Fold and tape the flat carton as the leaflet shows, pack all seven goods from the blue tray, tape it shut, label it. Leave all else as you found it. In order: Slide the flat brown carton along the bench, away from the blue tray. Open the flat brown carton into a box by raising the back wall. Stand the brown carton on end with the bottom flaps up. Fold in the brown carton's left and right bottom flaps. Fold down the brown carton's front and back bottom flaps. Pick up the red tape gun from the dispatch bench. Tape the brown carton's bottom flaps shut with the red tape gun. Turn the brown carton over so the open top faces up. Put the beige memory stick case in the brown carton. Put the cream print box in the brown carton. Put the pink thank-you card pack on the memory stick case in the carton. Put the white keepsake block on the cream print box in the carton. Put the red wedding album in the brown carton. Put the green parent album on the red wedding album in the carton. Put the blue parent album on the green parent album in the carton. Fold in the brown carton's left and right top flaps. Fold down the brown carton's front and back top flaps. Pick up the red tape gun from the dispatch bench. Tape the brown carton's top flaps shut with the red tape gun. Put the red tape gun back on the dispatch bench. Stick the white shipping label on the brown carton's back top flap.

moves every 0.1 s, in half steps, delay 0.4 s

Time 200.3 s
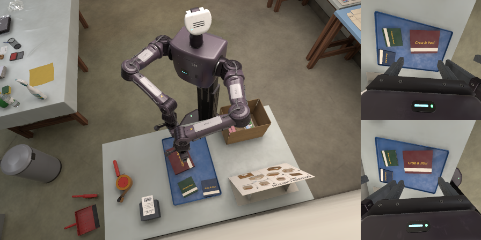C563 R458793371499599485455513589091e411700432 L470793343489599509469488594091e546707360

hold
hold
R498544507 L500544506
R499592504 L499592503
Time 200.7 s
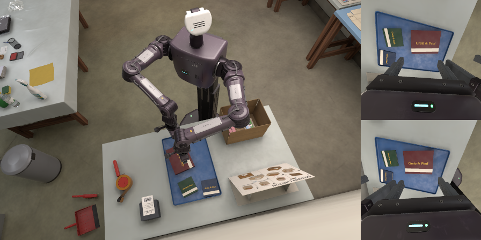C563 R458795368499599487455512589091e412701431 L470795340490599510469487594091e545708360

R499610503 L499612503
R497606503 L497606503
R499604511e513560487 L498604511
R501602515 L498600513
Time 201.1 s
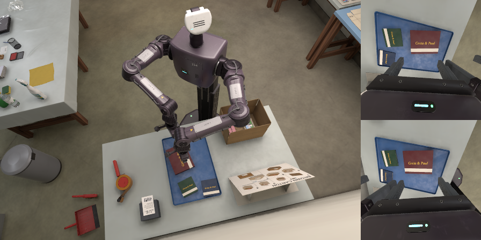C563 R458798370499599486455512589091e412703431 L470797342489599509469488594091e545709359

R498602513497502499500 L500600513
R499596509 L501596508498500501500
R498558505 L498558505
hold
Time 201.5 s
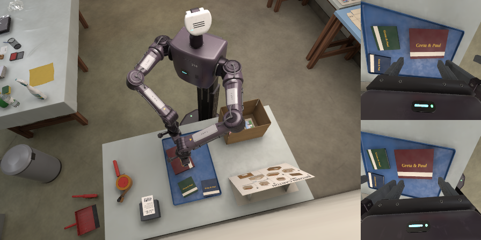C563 R458822370499599487455511589091e414717427 L470822342490599510469487594091e540721359

hold
L501496504
hold
hold
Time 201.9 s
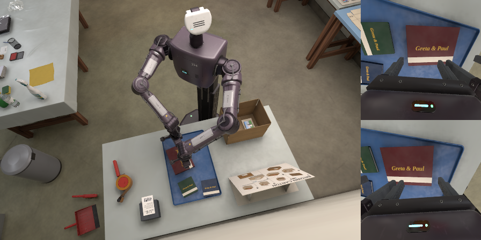C563 R458842372499599486456512589091e417729426 L469842343490599509469488594091e535732361

R499500503
R501500502
R503500501
hold
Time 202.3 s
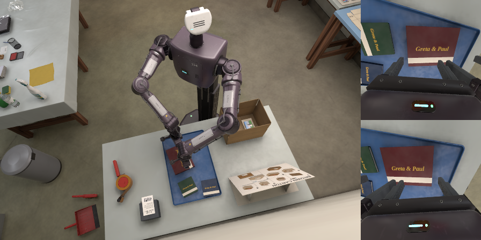C563 R458841372499599486456513589091e417729426 L469841343489599509469488594091e535732361

R501498504
hold
hold
R499534503 L501534502
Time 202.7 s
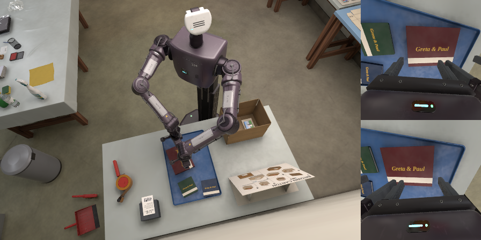C563 R458842371499599486456513589091e417729426 L469842343489599509469488594091e535732361

R500568500 L502568499500502500500
R499576498e527566504 L502578499
R497568499e522566509 L499568498
R499556503e520558510 L501556502
R501540504498502501493e518540509 L499540504498500501494
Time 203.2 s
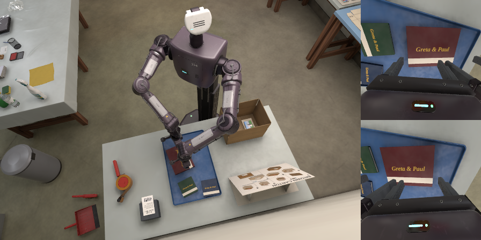C563 R458845371499599486456513589091e418731426 L469844343489599509469488594091e534734361

R504518499497502499500 L497518510500500500500
R504504492497500499488 L496502514503500501488
R505498490496500499500 L495498516503500501500
R509496482493500498500 L491498524505502502500
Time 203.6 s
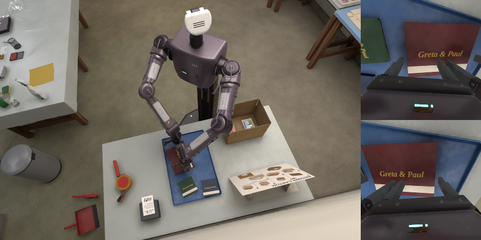C563 R458860370499599486456512589091e423745428 L470860342490599510470487594091e528744365

L489498525
L489498525
hold
hold
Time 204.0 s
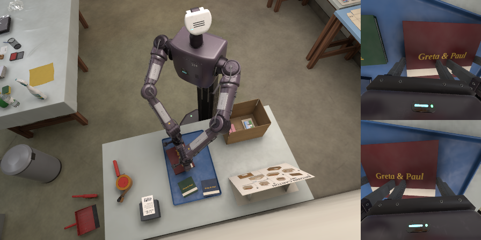C563 R458863370499599486457512589082e425747428 L470863342489599510469488594081e527746366

R507472485 L489474525
R507446485 L489448525
R508420487 L489424525505502502507
R508406493492494496500 L490412533507500502500
